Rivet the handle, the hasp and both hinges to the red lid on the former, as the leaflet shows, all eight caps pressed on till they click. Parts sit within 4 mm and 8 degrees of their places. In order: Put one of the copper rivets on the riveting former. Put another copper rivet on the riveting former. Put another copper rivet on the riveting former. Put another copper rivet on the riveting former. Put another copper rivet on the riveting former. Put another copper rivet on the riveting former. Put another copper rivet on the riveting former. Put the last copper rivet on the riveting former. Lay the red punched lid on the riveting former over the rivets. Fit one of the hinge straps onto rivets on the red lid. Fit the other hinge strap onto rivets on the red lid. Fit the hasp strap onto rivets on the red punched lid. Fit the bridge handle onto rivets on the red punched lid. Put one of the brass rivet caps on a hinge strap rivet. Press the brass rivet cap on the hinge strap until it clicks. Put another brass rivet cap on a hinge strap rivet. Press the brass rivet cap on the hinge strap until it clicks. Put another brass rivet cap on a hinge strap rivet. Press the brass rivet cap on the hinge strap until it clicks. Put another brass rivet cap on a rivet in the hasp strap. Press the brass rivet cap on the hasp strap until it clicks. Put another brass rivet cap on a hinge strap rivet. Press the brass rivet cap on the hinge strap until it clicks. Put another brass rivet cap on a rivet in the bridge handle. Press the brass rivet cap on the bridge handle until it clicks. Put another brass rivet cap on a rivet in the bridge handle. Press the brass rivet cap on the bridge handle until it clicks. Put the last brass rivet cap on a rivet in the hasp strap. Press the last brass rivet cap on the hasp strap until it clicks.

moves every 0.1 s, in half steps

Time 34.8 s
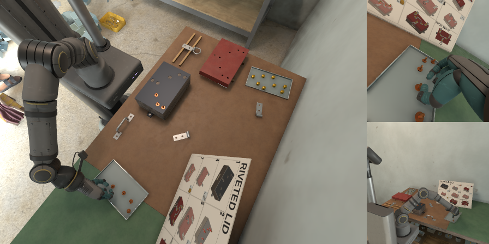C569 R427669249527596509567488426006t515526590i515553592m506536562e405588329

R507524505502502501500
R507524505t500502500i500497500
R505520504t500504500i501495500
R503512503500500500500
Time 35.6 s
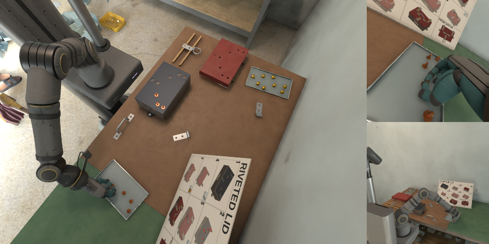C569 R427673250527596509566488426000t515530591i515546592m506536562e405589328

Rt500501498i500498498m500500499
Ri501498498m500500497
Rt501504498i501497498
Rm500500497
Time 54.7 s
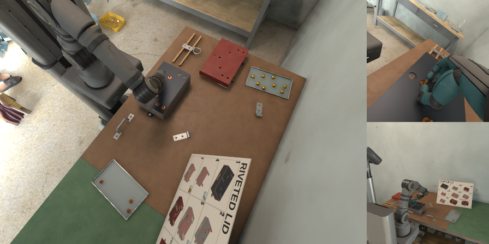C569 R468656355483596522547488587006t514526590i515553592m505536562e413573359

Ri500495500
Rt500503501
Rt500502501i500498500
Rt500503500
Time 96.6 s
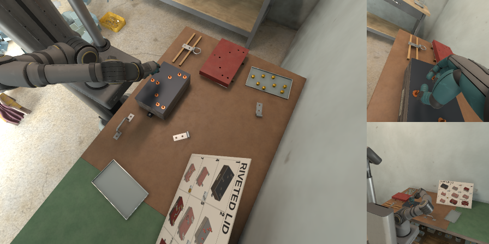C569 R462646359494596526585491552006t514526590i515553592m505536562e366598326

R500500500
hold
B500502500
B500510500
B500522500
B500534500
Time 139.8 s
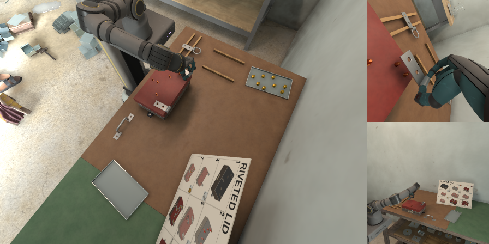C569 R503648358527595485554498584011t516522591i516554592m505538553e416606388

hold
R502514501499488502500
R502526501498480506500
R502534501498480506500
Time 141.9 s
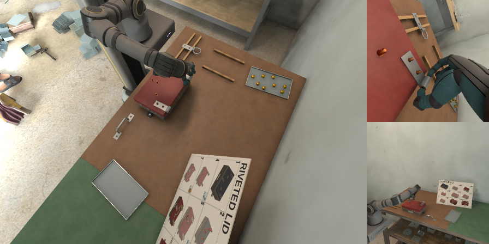C569 R503655359527595486546500589021t515516592i515561592m505537554e418609386

Rt499500499m500500505
R502496501t499500500i499500500m500500505
R502484501
R502468501
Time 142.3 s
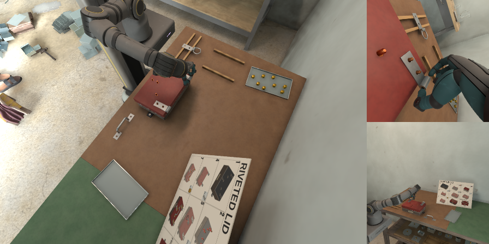C569 R503654359526595486546500589021t514516591i514562591m505537561e419609386

R500458500m500500501
R500454500500498500500
R500466500
hold
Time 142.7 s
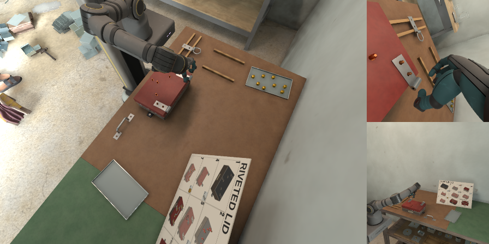C569 R503648359527595486546500589021t514516591i514562591m505537562e419606387

hold
hold
hold
hold
B496500500
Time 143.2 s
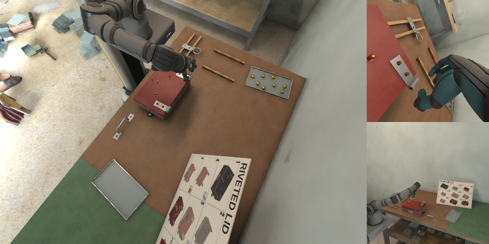C569 R503647359527595486545500589021t514516591i514562591m505537562e420606387

B485499499
B472497499
B468496499
B477497499
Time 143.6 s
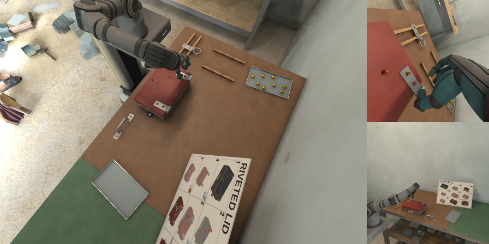C569 R495647362527595486545500589021t514516591i514562591m505537562e412606391

hold
hold
hold
hold
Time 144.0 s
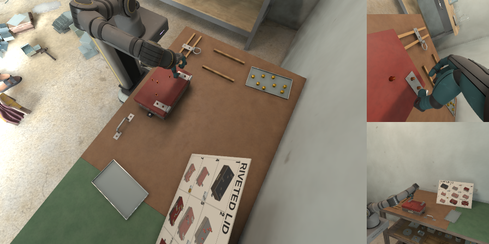C569 R493648363527595486545500589021t514516591i514562591m505537562e409606392

hold
hold
hold
R502480505501500503500
R506466517502500505500
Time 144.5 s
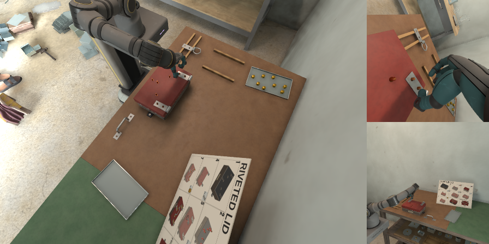C569 R493647363526595486546500589021t514516591i514562591m505537562e409606392

R518476546509502516500
R532502577515502527500t500501500
R541530602522504537500
R545546615524504542500
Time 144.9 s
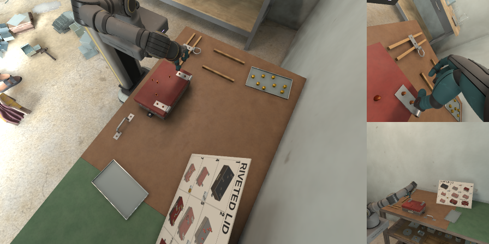C569 R495645370518598490546500589021t514516591i514562591m505537562e413602393

R547554622526504543500
R546556623526504543500
R546558623526504543500
R547558622524506544500e575514491
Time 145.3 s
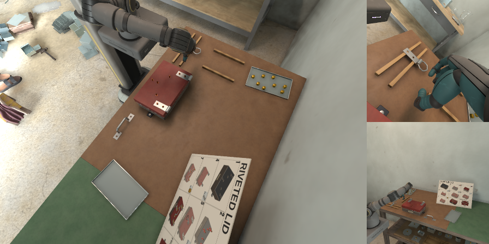C569 R502654391494600504548499588020t514517591i514562591m505537562e423601393

R546558619524506542500
R543556614523504541500
R535554591520504531500
R524552565513502522500
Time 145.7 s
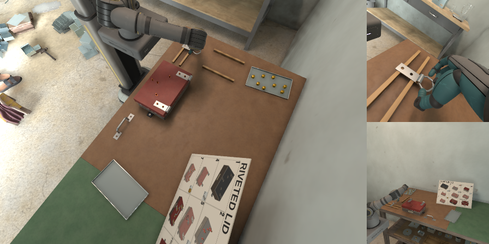C569 R507661406475596515550500586020t514517591i514562591m505537562e434604392

R513538537
hold
hold
R500502500502500501500
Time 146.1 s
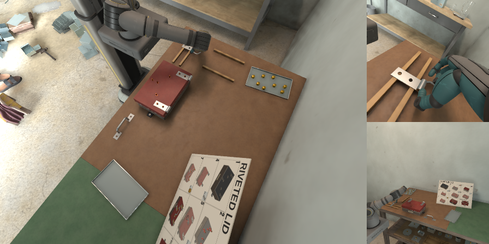C569 R509667413468593519551500586020t514517591i514562591m505537562e438606391

hold
R501500498
R500500500500500500500
hold
R499506502
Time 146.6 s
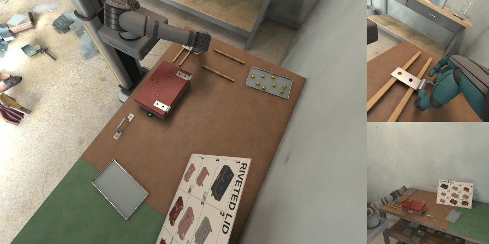C569 R509667413468593519551500586020t514517591i514562591m505537562e438607391

R499512502
R499516504
R496518505
R494518504
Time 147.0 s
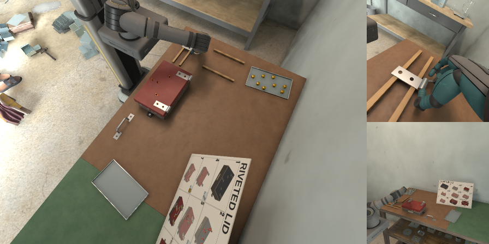C569 R509669414468593519551500586020t514517591i514562591m505537562e438607391

R494518504t500503500i500497500
R495514502t500508500i501492500
R497510501t500504500i500499500
Rt500504499i500497499m500500499
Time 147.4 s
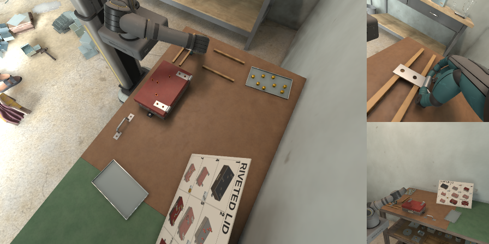C569 R508671414468593519551500586013t514521591i514558592m505537562e437608391

Rt500505497i501495497m500500497
Rt500502499i500497499
Rt500503499i500497499m500500497
Rm500500497
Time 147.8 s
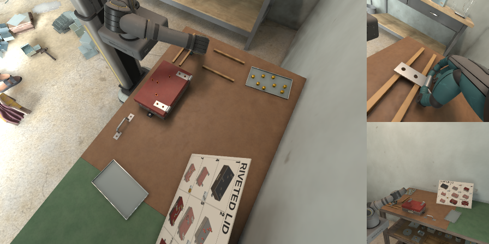C569 R508672414468593519551500586012t514523590i514557591m505537559e437608391

Ri501496499
Rt501504499m500500497
Ri501495499
R500496500m500500498
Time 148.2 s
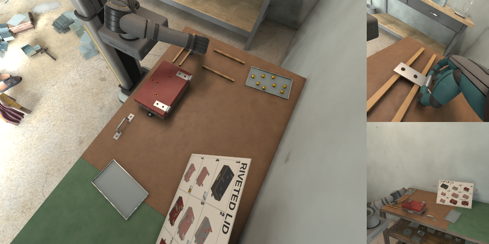C569 R508672414468593519551500586011t514523590i515557591m505537555e437608391

R496476499500502500500m500500498
R493454495500506500500
R483438483500524500500
R472434472500546500500
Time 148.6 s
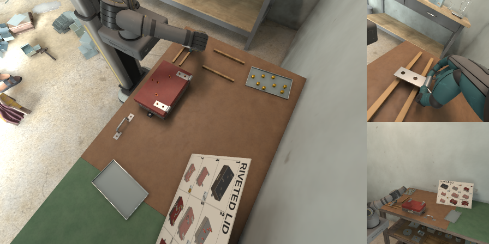C569 R507666413469593521556500583011t514523590i515556591m505537553e435605391

R462436459500564500500t500505498m500501499
R456438455500574500500t500506498i500494498
R454440452500578500500t501507497i501493497e389442547
R452440453502580501500t501508497i501492497
